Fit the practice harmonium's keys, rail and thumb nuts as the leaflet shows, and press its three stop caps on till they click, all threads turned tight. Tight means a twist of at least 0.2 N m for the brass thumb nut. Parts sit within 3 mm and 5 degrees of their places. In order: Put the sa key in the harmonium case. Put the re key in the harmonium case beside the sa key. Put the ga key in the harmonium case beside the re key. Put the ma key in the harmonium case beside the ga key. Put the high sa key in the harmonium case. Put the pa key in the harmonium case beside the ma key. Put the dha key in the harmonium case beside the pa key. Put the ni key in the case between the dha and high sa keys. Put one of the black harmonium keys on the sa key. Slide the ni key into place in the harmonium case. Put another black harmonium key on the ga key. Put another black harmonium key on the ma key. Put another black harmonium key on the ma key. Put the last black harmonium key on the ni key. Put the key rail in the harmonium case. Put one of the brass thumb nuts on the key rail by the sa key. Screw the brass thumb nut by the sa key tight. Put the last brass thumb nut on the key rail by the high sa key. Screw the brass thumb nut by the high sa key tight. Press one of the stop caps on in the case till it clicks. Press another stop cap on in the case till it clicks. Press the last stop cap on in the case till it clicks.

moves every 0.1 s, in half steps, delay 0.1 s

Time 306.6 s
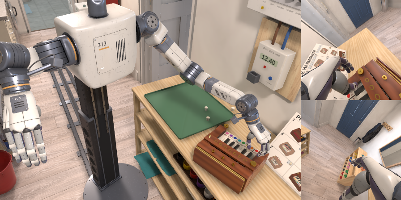C538 R430620360500600500537500407096t515488623i521606624m504606625r487607622l472604602e346607396 L618717440501600500435501576037t515479624i523427626m506427625r490460566l478461559e553670524

L497502644500418500500
L497502649500414500500
L497506649500414500500
L497514649502412499500
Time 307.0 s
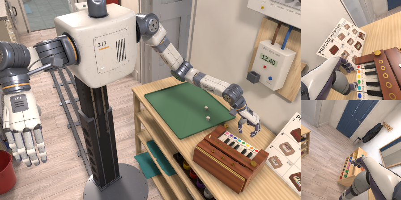C538 R430620360500600500537500407096t515488623i521606624m504606625r487607622l472604602e346607396 L618716468501600499404501529037t515479624i523427626m506427625r490460566l478461559e542676541

L497538649502414499500
L497566644502416499500
L498594640503418501500
L496608630503424501500
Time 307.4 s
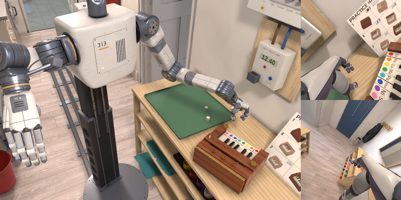C538 R430620360500600500537500407096t515488623i521606624m504606625r487607622l472604602e346607396 L617723499502600500405502469037t515479624i523427626m506427625r490460566l478461559e530681547

L496610607503438501500
L495604577502454499500
L497576544502474499500
L496548519503490501500
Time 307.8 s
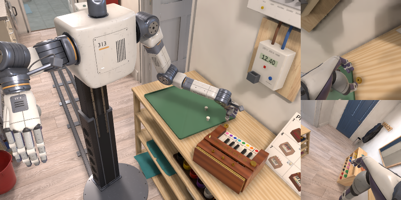C538 R430620360500600500537500407096t515488623i521606624m504606625r487607622l472604602e346607396 L617744521502600501428502431037t515479624i523427626m506427625r490460566l478461559e525684544

L500522504
hold
L499502498500500500500
hold
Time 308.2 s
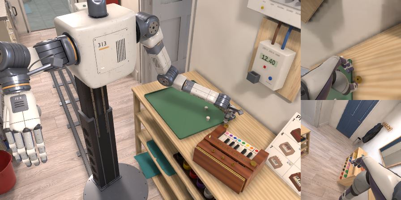C538 R430620360500600500537500407096t515488623i521606624m504606625r487607622l472604602e346607396 L616750523502600502431503428037t515479624i523427626m506427625r490460566l478461559e525685542

hold
hold
hold
L500502500
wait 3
L500516500t500503500i500498500m500497500
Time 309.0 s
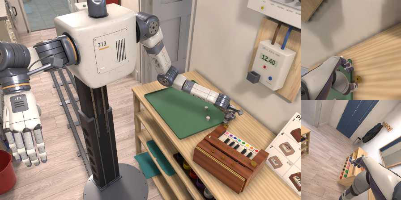C538 R430620360500600500537500407096t515488623i521606624m504606625r487607622l472604602e346607396 L616750523502600502431503428037t515479624i523427626m506427625r490460566l478461559e525685541

L498530501500498500500
L498536501
L500532500
L500530500
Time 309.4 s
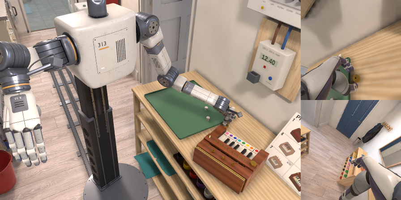C538 R430620360500600500537500407096t515488623i521606624m504606625r487607622l472604602e346607396 L616755523502600502432503427041t515481624i524425626m506425625r490460566l478461559e526685540

L500524500
L500514500
hold
hold
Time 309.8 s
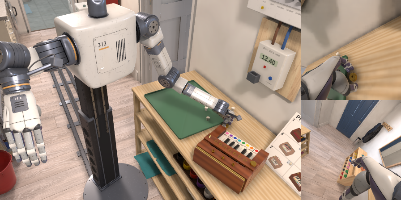C538 R430620360500600500537500407096t515488623i521606624m504606625r487607622l472604602e346607396 L616760523502600502432503427042t515481624i524425626m506425625r490460566l478461559e527685538

hold
Lt500494500i500506500m500505500
hold
Lt500494500i500507500m500505500
Lt500495500i500507500m500505500
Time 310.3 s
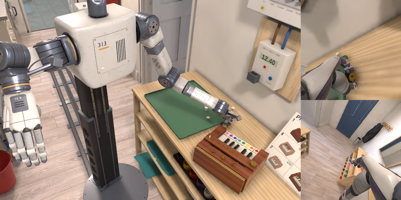C538 R430620360500600500537500407096t515488623i521606624m504606625r487607622l472604602e346607396 L616760523502600502432503427032t515477624i524430626m506429625r490460566l478461559e527685538

Lt500496500i500507500m500505500
Lt500496500i500507499m500505500
Lt500501500i500502499m500505500
Lm500505500
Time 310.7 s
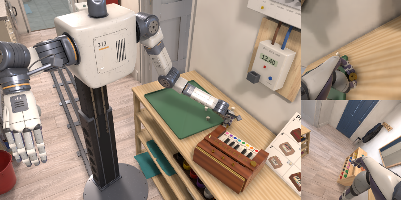C538 R430620360500600500537500407096t515488623i521606624m504606625r487607622l472604602e346607396 L616760523502600502432503427023t515473625i524437626m506435625r490460566l478461559e527685538

Lm500505500
Lt500494499i500502500m500500499
Lt501487497i499505499m500502498r500500498l501500498
Lt501483496i499507499m500504498r500500497
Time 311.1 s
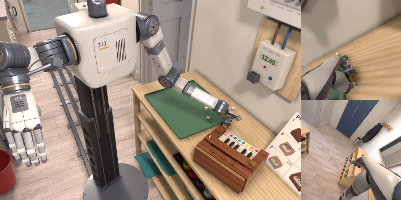C538 R430620360500600500537500407096t515488623i521606624m504606625r487607622l472604602e346607396 L616760523502600502432503427022t515474625i524437625m506437625r490460566l478461559e527685538

L500494500t501487497i499507498l501500497
L500484500t501490498i499506498r500500497
L500460500t501491498r500500497l500500498e495498521
L500428500r500500497l500500498
